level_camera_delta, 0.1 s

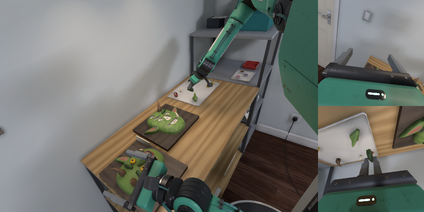R 140 552 979, -40 82 41, -72 0 -70, 14. L -160 403 275, -89 7 44, 42 -23 88, 110. Base. Camera 688, -7 57 82, 99 13 0

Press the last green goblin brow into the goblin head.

R457486465499473501486 L500500500500500500500 B500500500
